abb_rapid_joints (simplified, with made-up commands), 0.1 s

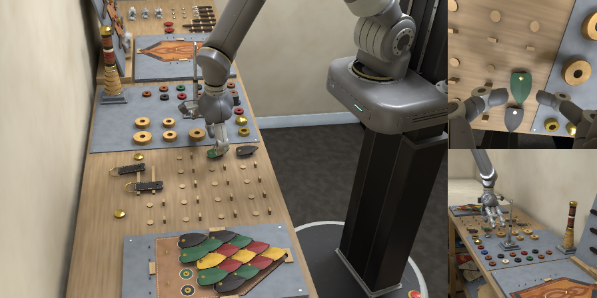R joints -10 37 -28 125 24 29 44, 467 -128 51, -2 -7 -100, -6 -100 7, 40, tips 0 -33 158, 30 125 157, 0 31 160, -30 124 157. Torso joints 830. Base. Camera 864 953 861, -30 -75 -59, -93 36 2
MoveAbsJ [-10.4,36.9,-28.4,125.3,24.4,28.5,44.3], v10, fine, tool0;
g_MoveTo 40.2;
Set_thumb [0.0,-32.8,158.1];
Set_index [30.3,124.6,156.7];
Set_middle [0.0,30.7,160.3];
Set_ring [-30.3,124.2,156.9];
Set_torso [830.3];
Set_base [0.0,0.0,0.0];

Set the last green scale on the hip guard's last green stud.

MoveAbsJ [-10.5,41.3,-28.0,122.2,24.0,30.5,45.2], v200, fine, tool0;
g_MoveTo 40.6;
Set_thumb [0.0,-32.9,158.4];
Set_index [30.3,124.2,157.4];
Set_middle [0.0,30.5,160.5];
Set_ring [-30.3,124.3,157.3];
